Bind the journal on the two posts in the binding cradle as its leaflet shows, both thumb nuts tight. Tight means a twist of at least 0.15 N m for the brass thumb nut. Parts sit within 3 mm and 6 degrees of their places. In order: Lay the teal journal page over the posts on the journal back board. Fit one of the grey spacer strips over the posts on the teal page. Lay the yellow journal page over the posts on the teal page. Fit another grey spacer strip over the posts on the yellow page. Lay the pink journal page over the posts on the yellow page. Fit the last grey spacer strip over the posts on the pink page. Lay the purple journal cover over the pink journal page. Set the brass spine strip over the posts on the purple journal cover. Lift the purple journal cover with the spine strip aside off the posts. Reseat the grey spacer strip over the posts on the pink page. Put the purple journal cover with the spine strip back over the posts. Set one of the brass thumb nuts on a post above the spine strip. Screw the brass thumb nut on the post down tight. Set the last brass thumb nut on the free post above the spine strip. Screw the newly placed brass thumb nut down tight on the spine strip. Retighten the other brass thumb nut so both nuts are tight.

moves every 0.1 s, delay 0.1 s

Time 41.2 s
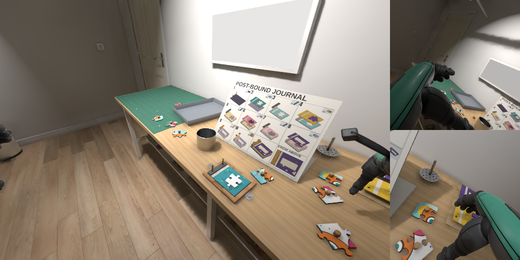C531 R618590326504598520580485558096t515491624i522602625m504603625r488603622l472601604e626542221 L410543301579514560551541424096t515512623i521394624m504394625r487393622l472396602e418605202 E508517

R555509502490499502500
R550509502491499502500
R540510501493500501500
R528510500495500500500
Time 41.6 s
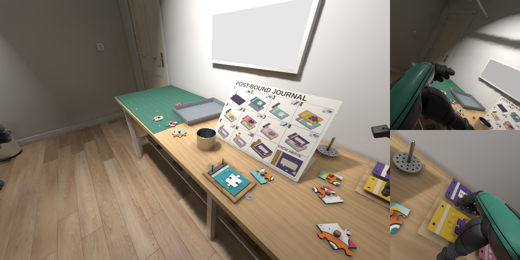C531 R641594326500600504580498560096t515491624i522602625m504603625r488603622l472601604e626542223 L410543300579514560551541424096t515512623i521394624m504394625r487393622l472396602e418604202 E508517

R518509499
R509506499
R503503499
hold
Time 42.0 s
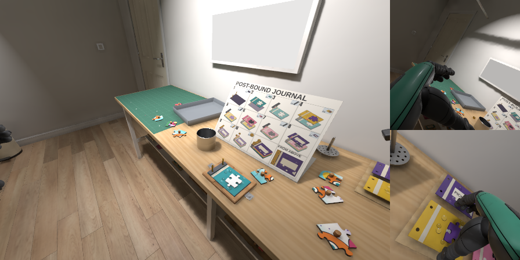C531 R649598326499600500580501560096t515491624i522602625m504603625r488603622l472601604e625543225 L410543300579514560551541424096t515512623i521394624m504394625r487393622l472396602e418604202 E508517

hold
R500507500e500497501
R500514499
R499516500501501500500
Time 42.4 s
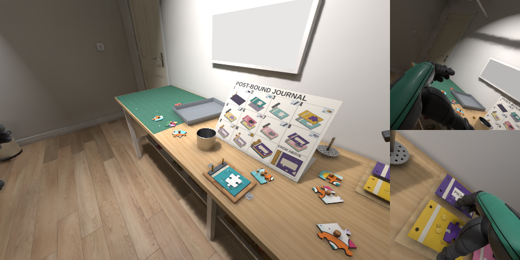C531 R650600326500600500580500560096t515491624i522602625m504603625r488603622l472601604e625543225 L410543301579514560551541424096t515512623i521394624m504394625r487393622l472396602e418605202 E508517

R499516499
R499513500501500499500
R500509500
R500505500
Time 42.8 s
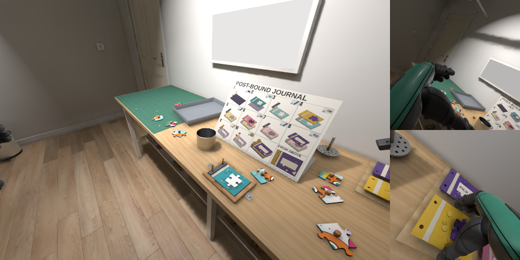C531 R649606326500600501581500559096t515491624i522602625m504603625r488603622l472601604e625544225 L410542300579514560551541424096t515512623i521394624m504394625r487393622l472396602e418604202 E508517

hold
hold
hold
Rt500506500i499494500m500494500r500496500l500496502
hold
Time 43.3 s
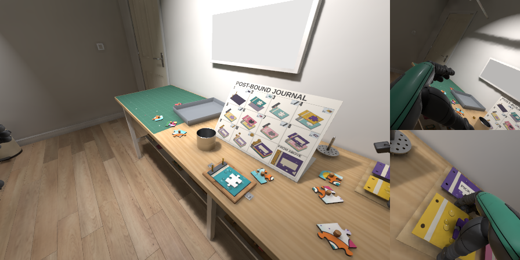C531 R649607326500600501580499560096t515491624i522602625m504603625r488603622l472601604e625544226 L410542300579514560551541424096t515512623i521394624m504394625r487393622l472396602e418604202 E508517

Rt500505500i500495500m500494500r500496500l500496502
Rt500504501i500498501m500499501r500494500l500497501
Rt500513502i500494501m500497500r500493500
Rt501522502i500489501m500495500
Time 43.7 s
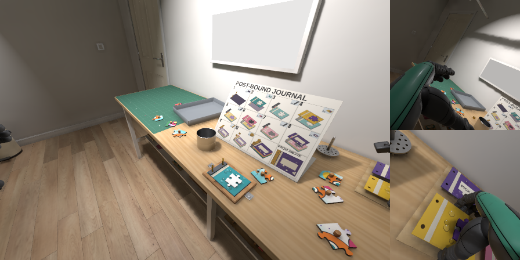C531 R649607326500600501580499559088t515495624i521598625m504598625r488597622l473595607e625544226 L410542300579514560551541424096t515512623i521394624m504394625r487393622l472396602e418604202 E508517

Rt500526502i500488502m500494500r500497500
Rt500527501i500487501m500493500l500499501
Rr500496501
Rt499525500i500485501
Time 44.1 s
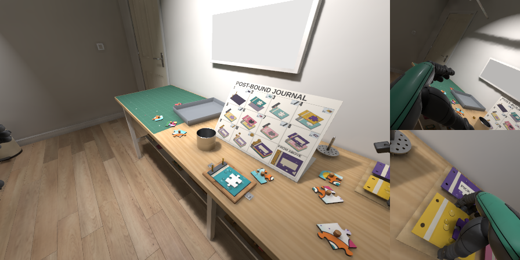C531 R649607326500600501580499559084t516498625i521597625m504597625r487597621l473594607e625544226 L410542300579514560551541424096t515512623i521394624m504394625r487393622l472396602e418604202 E508517

hold
R500494500
R500483500
R494473498t499524501i499486502r501497500
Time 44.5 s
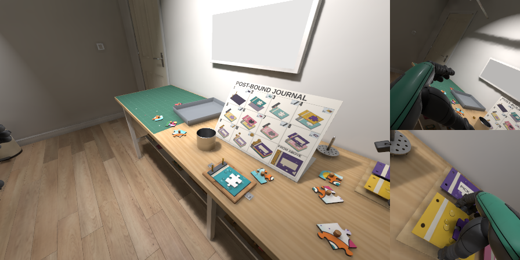C531 R649606326500600501580499559084t515497625i521597625m504597625r487597622l473593608e625544225 L410542300579514560551541424096t515512623i521394624m504394625r487393622l472396602e418604202 E508517

R483466496
R469470492
R456482488
R448494486
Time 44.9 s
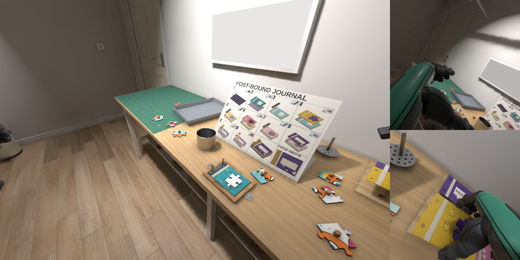C531 R641594323501600502580498559084t515497625i521597626m504597625r488597621l473593608e626542222 L410542300579514560551541424096t515512623i521394624m504394625r487393622l472396602e418604202 E508517

R446498486499499501500
R445498486
R444498485
R444498485t500525501i500486501r500496501
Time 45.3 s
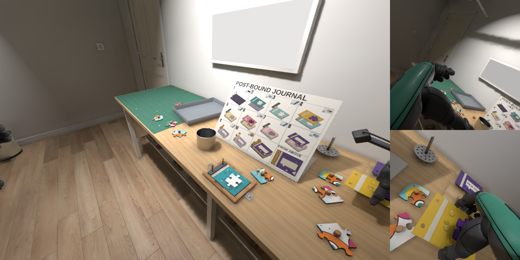C531 R618592317500600502580499560084t515497625i521597626m504597625r488597621l473593608e626542220 L410542300579514560551541424096t515512623i521394624m504394625r487393622l472396602e418604202 E508517

R444498486e498497514
R444498489e497497520
R444498493499499501500e495501526
R443499498e490503537
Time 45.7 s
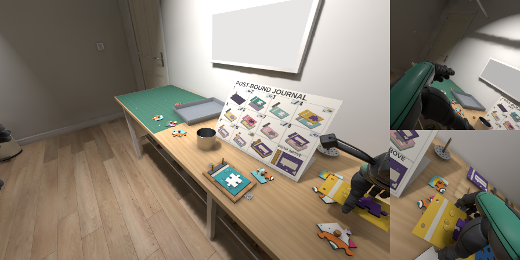C531 R595591312500600502580499560084t515497625i521596625m504597625r488597622l473593608e625541224 L409542300579514560551541424096t515512623i521394624m504394625r487393622l472396602e418604202 E508517

R443499504
R445499510
R447498516
R449499522500499500500
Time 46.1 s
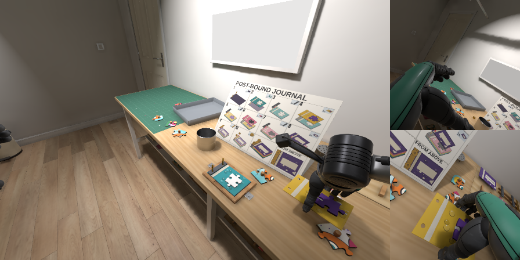C531 R572591314500600501580500561084t515497625i521596625m504597625r488597622l473593608e620543242 L410542300579514560551541424096t515512623i521394624m504394625r487393622l472396602e418604202 E508517

R450499527e466501548
R453500531e462499545
R455499534500499500500e460499540
R457500536e458501536
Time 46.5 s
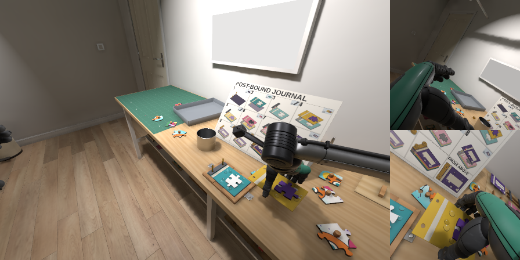C531 R551591326500600500579500561084t515497625i521596625m504597625r488597622l473593608e606544262 L410543301579514560551541424096t515512623i521394624m504394625r487393622l472396602e418605202 E508517

R457499536e456500532
R459500535e455500528
R460500534e456499523
R468504528501499501500
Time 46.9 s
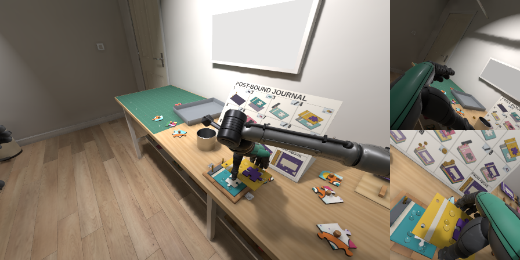C531 R533591340500600499579501562084t515497625i521596625m504597625r488597622l473593608e587544276 L410543301579514560551541424096t515512623i521394624m504394625r487393622l472396602e418605202 E508517

R479511519
R490515510
R497514504
R500509501
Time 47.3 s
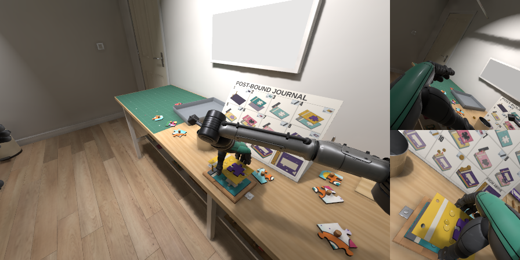C531 R525596347499600499578501562084t515497625i521596625m504597625r488597622l473593608e575545281 L410542300579514560551541424096t515512623i521394624m504394625r487393622l472396602e418604202 E508517

hold
hold
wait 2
R500500500
R500501500
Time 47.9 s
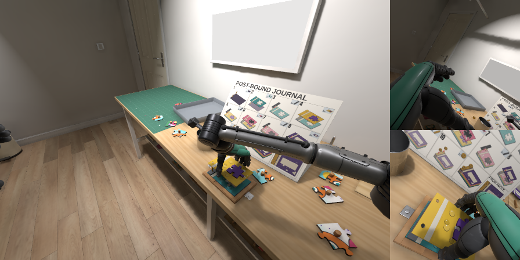C531 R525597347499600500578501562084t515497625i521596625m504597625r488597622l473593608e575546281 L410542300579514560551541424096t515512623i521394624m504394625r487393622l472396602e418604202 E508517

R501503500500499500500
R501504500
R500505500
R500505500
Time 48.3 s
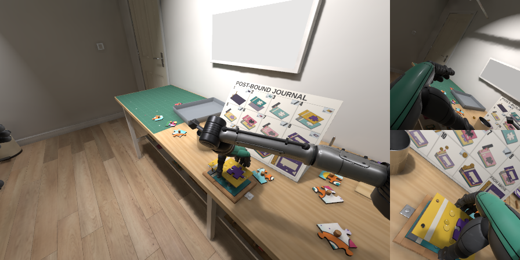C531 R525599348499600500578501563084t515497625i521596625m504597625r488597622l473593608e576547280 L410542300579514560551541424096t515512623i521394624m504394625r487393622l472396602e418604202 E508517

R500505499
R500505499
R500506500
R500506500
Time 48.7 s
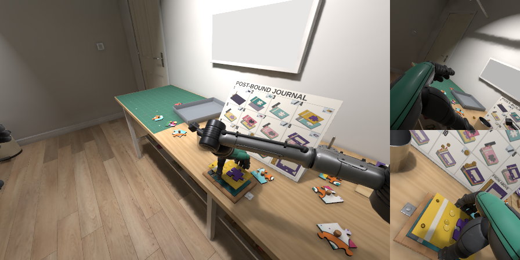C531 R525601347499600500578501563084t515497625i521596625m504597625r488597622l473593608e576548280 L410542300579514560551541424096t515512623i521394624m504394625r487393622l472396602e418604202 E508517

R500506500
R500506500
R500505500
R500505499
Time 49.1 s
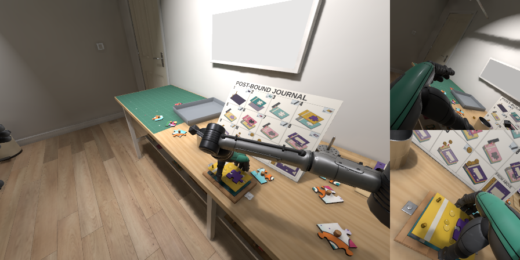C531 R525604348499600500578501563084t515497625i521596625m504597625r488597622l473593608e575550280 L410542300579514560551541424096t515512623i521394624m504394625r487393622l472396602e418604202 E508517

R500505499
R500506500
R500506500
R500505500
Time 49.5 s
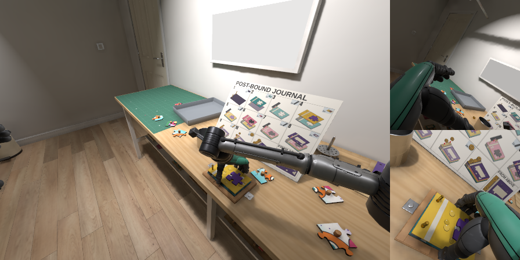C531 R525606348499600500578501563084t515497625i521596625m504597625r488597622l473593608e575551280 L410542300579514560551541424096t515512623i521394624m504394625r487393622l472396602e418604202 E508517

R500504500
Re499497500
R500499500e500500500
hold
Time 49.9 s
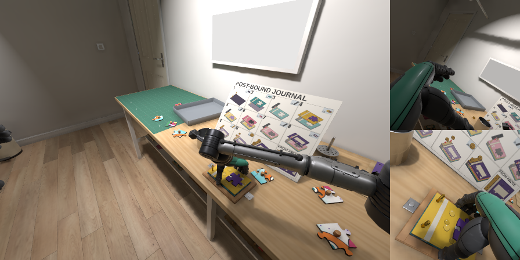C531 R525607348499600500578501563084t515497625i521596625m504597625r488597622l473593608e575551280 L410542301579514560551541424096t515512623i521394624m504394625r487393622l472396602e418605202 E508517

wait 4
Rt500515501i500492501m501496500r500498500
Rt500502500i500499500m500499500r500499500
R500500499t500499500i500501500m500501500r500501500l500501500
Rt500499500i500502500m500502500r500502500l500502499
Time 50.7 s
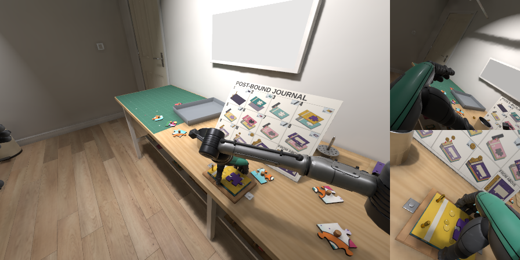C531 R525607348499600500578501563086t515496624i521597625m504597625r488597622l473593608e575551280 L410542300579514560551541424096t515512623i521394624m504394625r487393622l472396602e418604202 E508517

Rt500499500i500502500m500502500r500503500l500502499
Rt500498500i500502500m500503500r500503500l500503499
Rt500497500i500503500m500504500r500503500l499505498
Rt500498500
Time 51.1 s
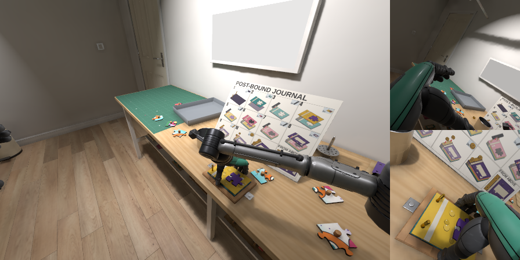C531 R525607347499600500578501563091t515494624i521600625m504599625r487600622l473593608e575552280 L410542300579514560551541424096t515512623i521394624m504394625r487393622l472396602e418604202 E508517

hold
hold
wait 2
R500496500
R500486500
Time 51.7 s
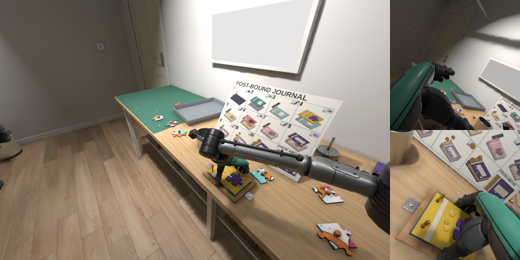C531 R525607347499600500578501563095t515492624i521602625m504602625r487602622l472598606e575552280 L410542300579514560551541424096t515512623i521394624m504394625r487393622l472396602e418604202 E508517

R501474500l500504498
R504462499r500501500
R513460495501500499500t500499500
R531473488504501497500e531486489
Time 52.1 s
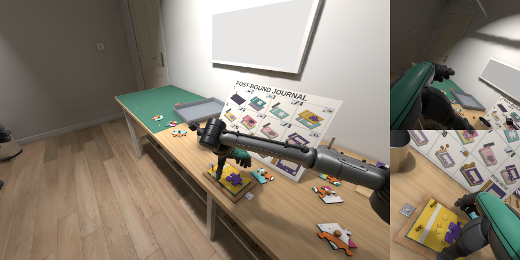C531 R526597347499600500578501563095t515492624i521602625m504603625r487602622l472601604e576548280 L410542300579514560551541424096t515512623i521394624m504394625r487393622l472396602e418604202 E508517

R545488482506501497500e543492481
R552495480506501497500e547496475
R552496479505501497500e544497472
R551496479505501496500e542498469
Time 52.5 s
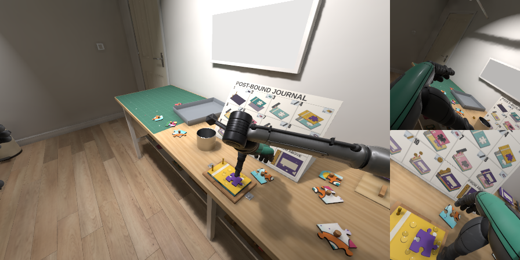C531 R542590341502600508578493562096t515491624i521602625m504603625r487603622l472602604e592544273 L410542300579514560551541424096t515512623i521394624m504394625r487393622l472396602e418604202 E508517

R551496480506501496500e540498465
R551496480506501496500e537497462
R551496480506501497500e533497459
R551496480506501497500e530498456
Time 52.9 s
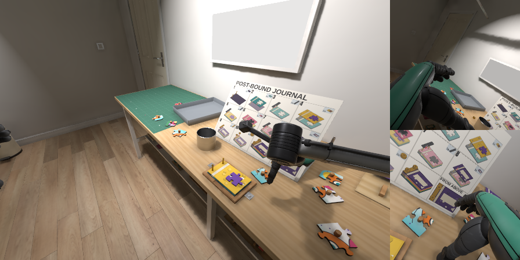C531 R564588333508598517578483560096t515491624i521602625m504603625r487603622l472602604e609543258 L410542300579514560551541424096t515512623i521394624m504394625r487393622l472396602e418604202 E508517

R551496480506501496500e528498453
R551496480506501496500
R551496480506502497500
R551496481505502498500
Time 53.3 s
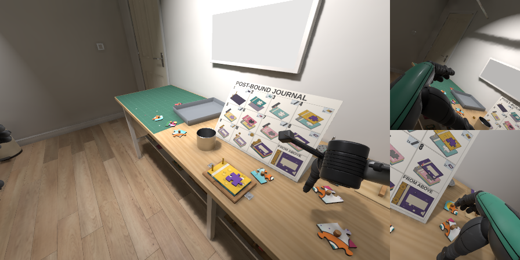C531 R586586326513596526578474557096t515491624i521602625m504603625r487603622l472602604e621542239 L409543301579514560551541424096t515512623i521394624m504394625r487393622l472396602e418605202 E508517

R552498483504501498500
R553499486
R554500488501501499500
R554502491499502501500
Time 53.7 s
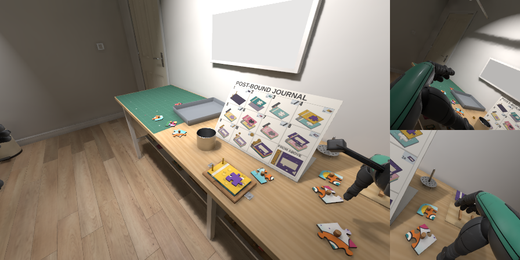C531 R608585319516594531578469554096t515491624i521602625m504603625r487603622l472602604e626541217 L410542300579514560551541424096t515512623i521394624m504394625r487393622l472396602e418604202 E508517

R555503494497502502500
R555505497495501503500
R556506500494501504500
R555507501493502504500
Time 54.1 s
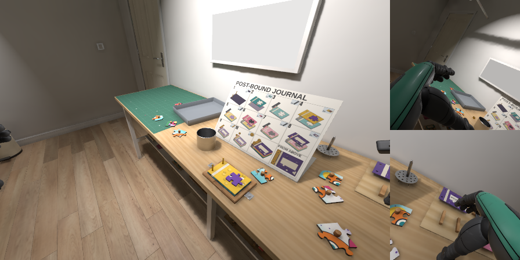C531 R631587316515595527580473554096t515491624i521602625m504603625r487603622l472602604e627540206 L410542300579514560551541424096t515512623i521394624m504394625r487393622l472396602e418604202 E508517

R555507502492502504500
R555507502492501504500
R556507502493501505500
R556508502492501505500
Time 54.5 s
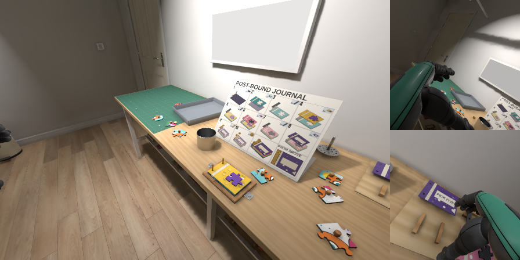C531 R654590316508598515582484555096t515491624i521602625m504603625r487603622l472602604e627540209 L410542300579514560551541424096t515512623i521394624m504394625r487393622l472396602e418604202 E508517

R555507502492501504500e499501528
R554507503492501504500e496499534
R550506503493502503500
R539508502495501502500
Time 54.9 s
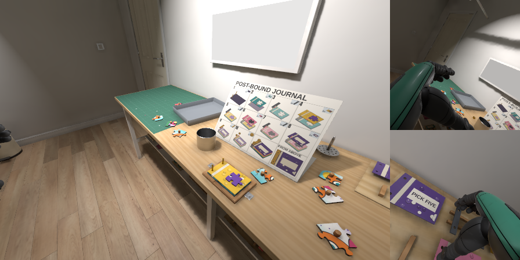C531 R677593317501600504584497555096t515491624i521602625m504603625r487603622l472602604e626541221 L410542300579514560551541424096t515512623i521394624m504394625r487393622l472396602e418604202 E508517

R527509500497501501500
R517507499
R509506499
R503503500
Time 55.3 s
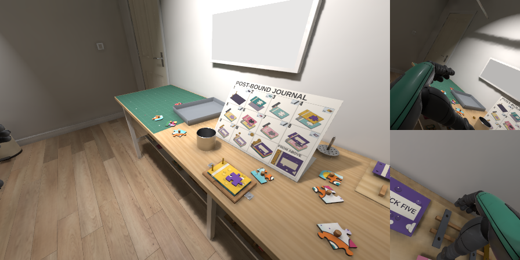C531 R690597316498600499584503554096t515491624i521602625m504603625r487603622l472602604e623542232 L410542300579514560551541424096t515512623i521394624m504394625r487393622l472396602e418604202 E508517

hold
hold
hold
R500507501
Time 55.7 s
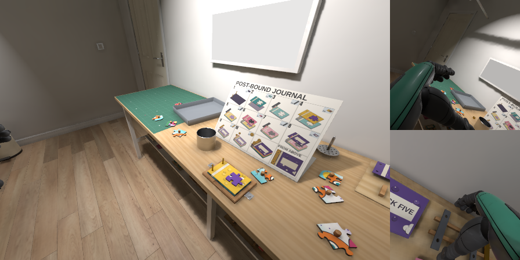C531 R691598317498600499584502554096t515491624i521602625m504603625r487603622l472602604e623543233 L410542300579514560551541424096t515512623i521394624m504394625r487393622l472396602e418604202 E508517

R500514501501499499500
R499517501
R500515500
R500512500501500500500
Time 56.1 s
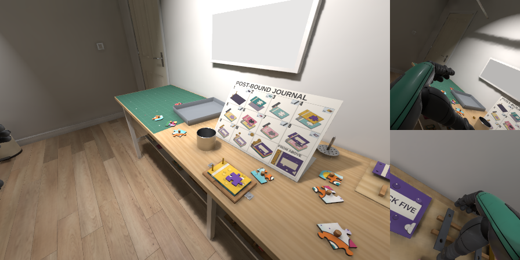C531 R691602317499600500584501554096t515491624i521602625m504603625r487603622l472602604e623544233 L410542300579514560551541424096t515512623i521394624m504394625r487393622l472396602e418604202 E508517

R500508500
R499504500
hold
hold
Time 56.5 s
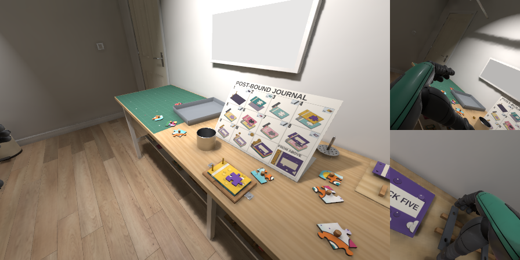C531 R691606317499600500584500554096t515491624i521602625m504603625r487603622l472602604e623545233 L410542300579514560551541424096t515512623i521394624m504394625r487393622l472396602e418604202 E508517

hold
Rt500506500i500494500m500494500r500495500l500496502
Rt500511500m500489500r500490500l500492504
Rt500507500i500495500m500495500r500490500
Rt500498500i500500501m500495500r500496500l500497501
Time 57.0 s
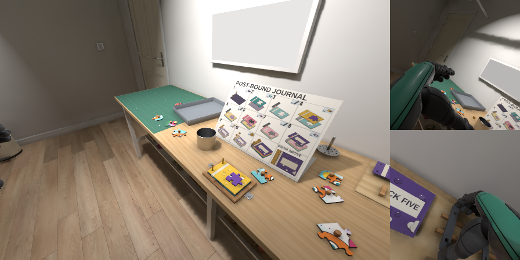C531 R690606317499600500584500554085t515497624i521599625m504595625r487596622l472596607e623545233 L410542300579514560551541424096t515512623i521394624m504394625r487393622l472396602e418604202 E508517

Rt500504501i500495501m500500501r500496500l500497501
Rt500511501i500492501m500498500
Rt501518501i500490501m500497500
R500500500
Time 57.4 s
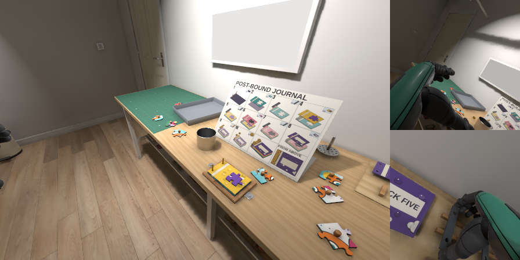C531 R690606317499600500584500554083t515498624i521598625m504593625r488590622l473589609e623545233 L410542300579514560551541424096t515512623i521394624m504394625r487393622l472396602e418604202 E508517

Rt501515501i499487501m500497500r500499500l500502499
Ri499486501
hold
hold
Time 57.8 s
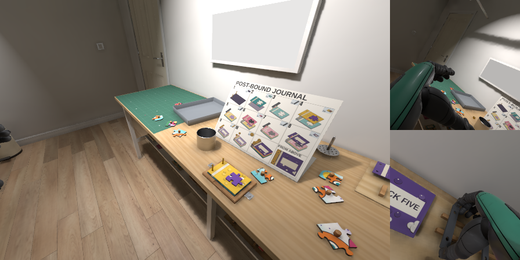C531 R690606317499600501584500554080t515499624i521599624m504590625r488590622l473588610e623545233 L410542300579514560551541424096t515512623i521394624m504394625r487393622l472396602e418604202 E508517

Rm500507500r500506499l500502499
Rl501503499
Rm500507500r500507499l501503499
Rm500507500r500505499l501502499
Rm500507500r500504500l500503499
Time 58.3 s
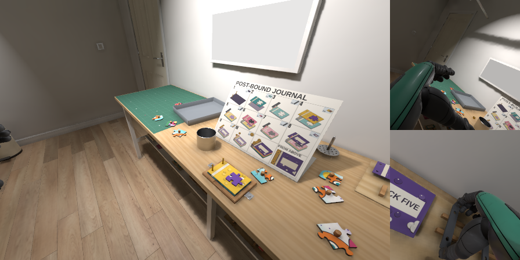C531 R690606317499600500584500554083t515499624i521599624m504597625r488595621l475589609e623545233 L410542300579514560551541424096t515512623i521394624m504394625r487393622l472396602e418604202 E508517

Rm500507499r500503500l499505498
Rm500506499
Rm500505500r500502500l499503499
hold
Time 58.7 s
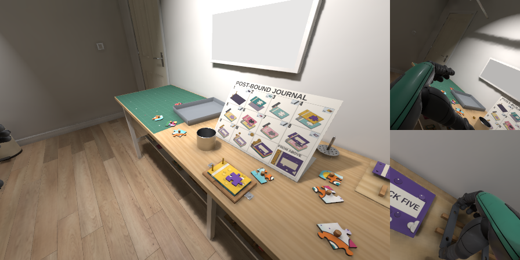C531 R690606317499600500584500554087t514499624i521599624m504605625r487600621l474592608e623545233 L410542300579514560551541424096t515512623i521394624m504394625r487393622l472396602e418604202 E508517

hold
R500489500
R499477500
R494464500
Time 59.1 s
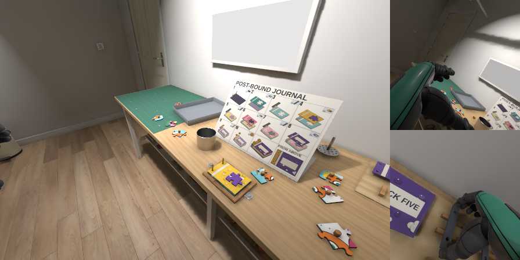C531 R691605317499600500584500554089t514499624i521599624m504608625r487601621l473595607e623545233 L410542300579514560551541424096t515512623i521394624m504394625r487393622l472396602e418604202 E508517

R486458501
R470465503
R455478503
R447490504
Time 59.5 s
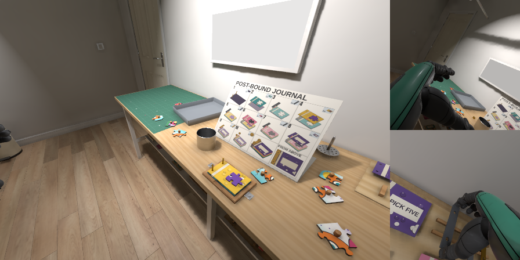C531 R684590318500600501584500554089t514499625i521599624m504608625r487601621l473595607e625541227 L410542300579514560551541424096t515512623i521394624m504394625r487393622l472396602e418604202 E508517

R444495504499499501500
R443499504e502495490
R443499504
R443499505
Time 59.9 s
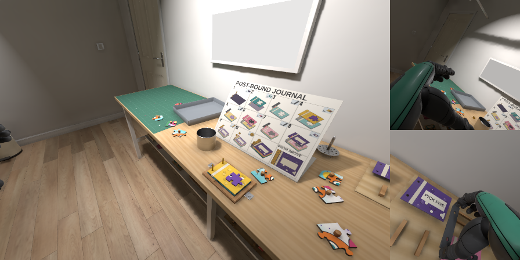C531 R662587319500600500584500555089t514499625i521599624m504608625r487601621l473595607e626540220 L410542300579514560551541424096t515512623i521394624m504394625r487393622l472396602e418604202 E508517

R443500504
R443499505
R443499505499499501500
R442499505
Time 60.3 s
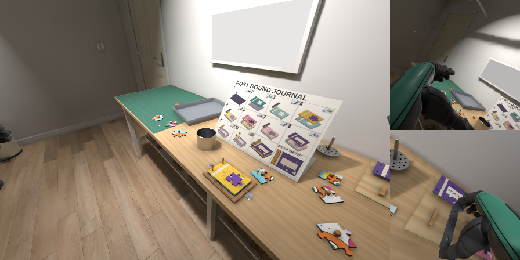C531 R638586321500600501584500555089t514499625i521599624m504608625r487601621l473595607e626539221 L410542300579514560551541424096t515512623i521394624m504394625r487393622l472396602e418604202 E508517

R443499505
R443499506
R444499507e494496525
R444499509
